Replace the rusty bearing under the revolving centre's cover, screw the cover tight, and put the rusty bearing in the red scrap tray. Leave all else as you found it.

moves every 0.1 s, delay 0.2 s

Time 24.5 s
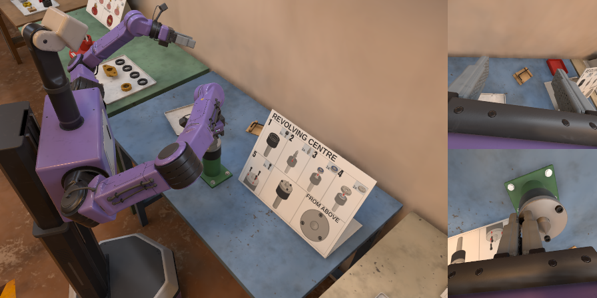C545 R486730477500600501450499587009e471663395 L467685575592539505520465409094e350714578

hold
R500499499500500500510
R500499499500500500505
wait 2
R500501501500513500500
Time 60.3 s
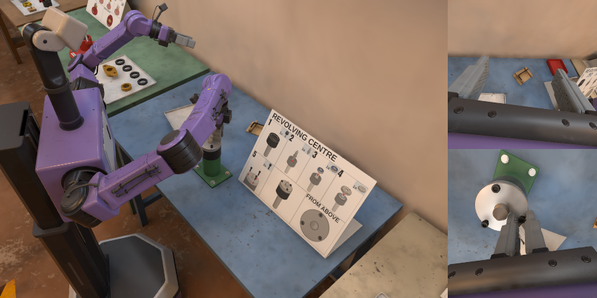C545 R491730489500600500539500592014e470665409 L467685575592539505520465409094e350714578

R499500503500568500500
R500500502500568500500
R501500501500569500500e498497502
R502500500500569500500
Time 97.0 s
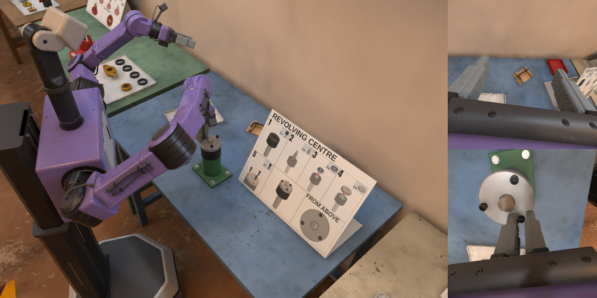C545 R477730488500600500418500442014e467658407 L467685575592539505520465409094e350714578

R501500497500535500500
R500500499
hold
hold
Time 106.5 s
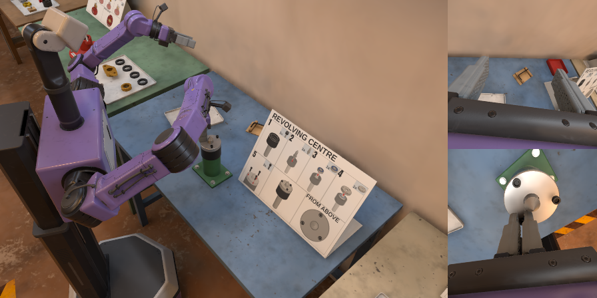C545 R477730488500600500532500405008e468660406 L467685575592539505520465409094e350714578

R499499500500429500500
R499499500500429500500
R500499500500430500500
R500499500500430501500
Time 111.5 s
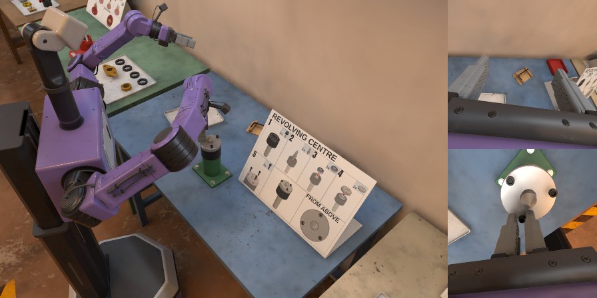C545 R477730488500600500498500400013e468659406 L467685575592539505520465409094e350714578

R501500501500570500500e495494504
R502500502500570500500
R502500500500570500500
R502500498500571500500
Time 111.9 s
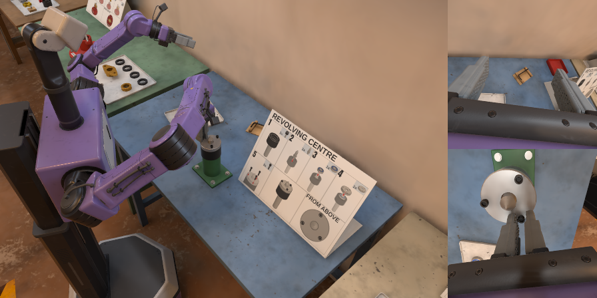C545 R477730488500600500424500435013e467658406 L467685575592539505520465409094e350714578

R501500497500558500500
R501499497500535500500
R500499499500514500500
hold
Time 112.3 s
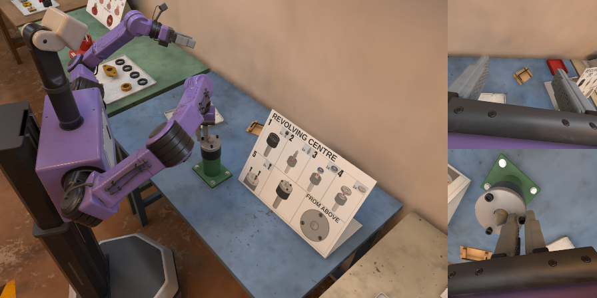C545 R477730488500600500400500507013e466656407 L467685575592539505520465409094e350714578

hold
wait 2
R500501499
hold
hold
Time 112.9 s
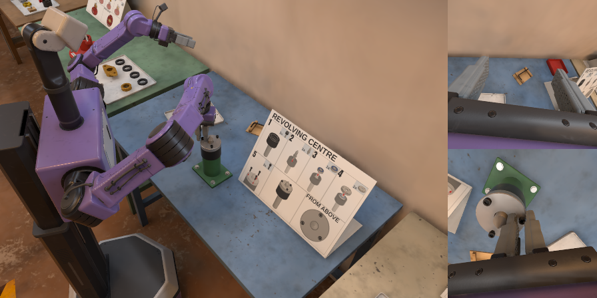C545 R477730488500600500401500513013e465656407 L467685575592539505520465409094e350714578

hold
R500500500500500500487
hold
hold
hold
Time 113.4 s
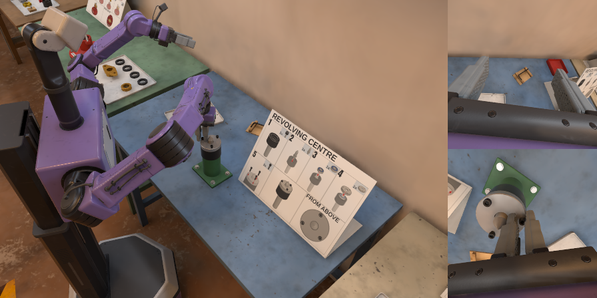C545 R477730487500600500401500513009e466656406 L467685575592539505520465409094e350714578

R500500500500496500500
R500501500500476500500
R500501500500453500500
R500501500500436500500
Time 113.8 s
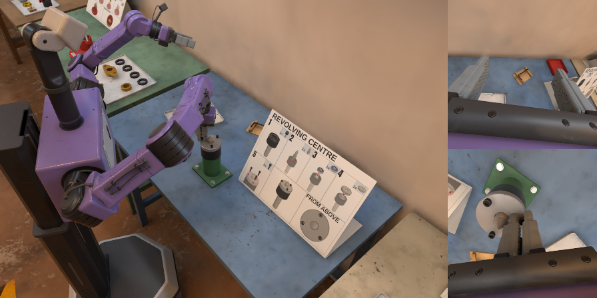C545 R477730487500600500401500512009e466656406 L467685575592539505520465409094e350714578

R500501500500430500500
R500501500500429500500
R500501500500429500500
R499501500500429500500
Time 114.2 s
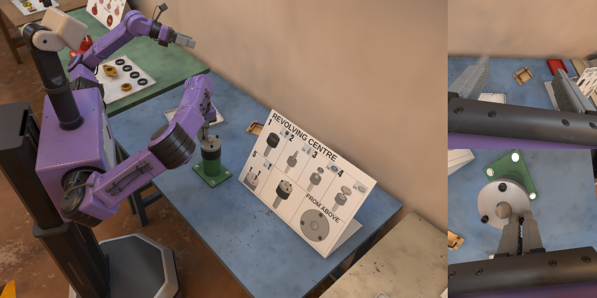C545 R477730487500600500413500451009e467658406 L467685575592539505520465409094e350714578

R499501500500429500500
R499501500500429500500
R499501499500429500500
R499501499500428500500e501501500
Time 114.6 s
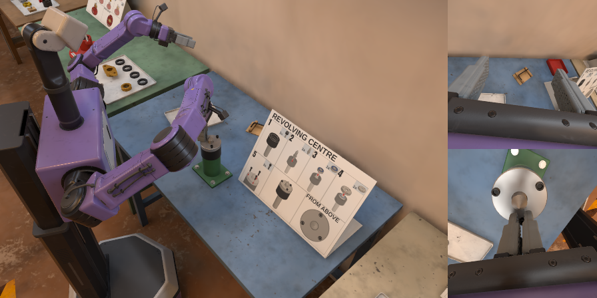C545 R477730488500600500480500402009e468659406 L467685575592539505520465409094e350714578

R499501499500428501500
R499501499500429501500
R499501499500429500500
R500501499500429500500
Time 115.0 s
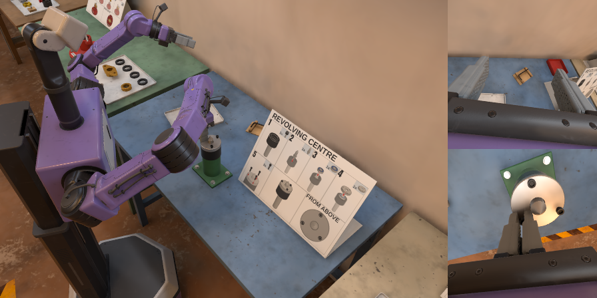C545 R477730488500600500561500421009e468660405 L467685575592539505520465409094e350714578

R500501499500429500500
R500501499500429500500
R500500499500429500500
R500499499500429500500
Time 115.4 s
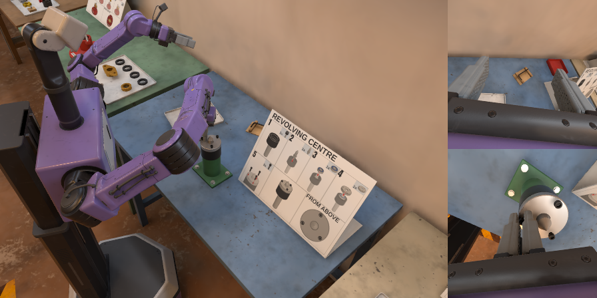C545 R477730488500600500600500494009e469661405 L467685575592539505520465409094e350714578

R500498499499429500500
R500498499499429500500
R500499499500433500500
R500500500500453500500
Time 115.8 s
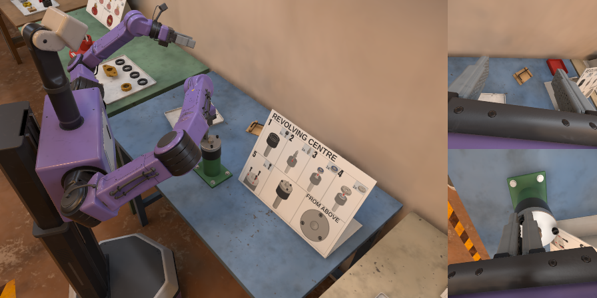C545 R477730488500600500570500572009e470662405 L467685575592539505520465409094e350714578

R500500500500476500500
hold
hold
hold
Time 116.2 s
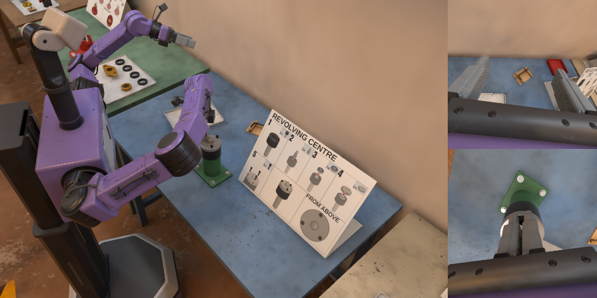C545 R477729488500600500515500599009e470662405 L467685575592539505520465409094e350714578

R500500499500500500540
R500500499500500500540
R500500500500500500540
R500500500500500500540
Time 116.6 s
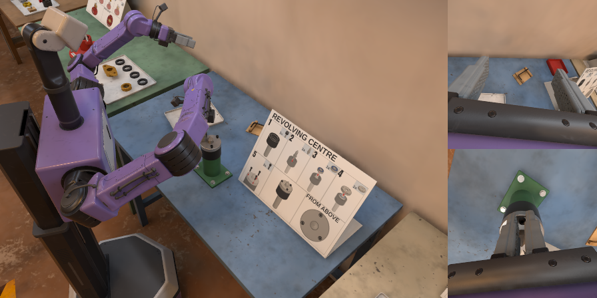C545 R477729488500600500514500599029e470662405 L467685575592539505520465409094e350714578

R500500500500500500540
R500500500500500500540
R500499500500500500540
R500499500500500500528
hold
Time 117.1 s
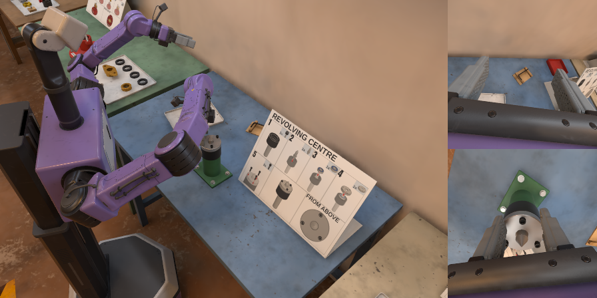C545 R477729487500600500514500599066e470662405 L467685575592539505520465409094e350714578

hold
R500492499
R500479498
R501471497503508499500
